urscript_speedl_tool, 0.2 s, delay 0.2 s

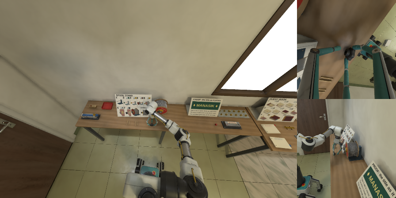R 37 1103 475, -2 97 -23, -6 -23 -97, 46, tips 0 -28 200, 26 14 200, -26 14 200. Base. Camera 1906, 0 79 61, 100 0 0

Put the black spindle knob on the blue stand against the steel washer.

speedl(in_tool([-0.002, -0.012, -0.001, 0.00, 0.00, 0.00]), a=5)
rq_move(187)
set_thumb([0.000, -0.046, 0.002])
set_index([0.045, 0.028, 0.000])
set_middle([-0.042, 0.026, 0.000])
set_base([0.000, 0.000, 0.00])
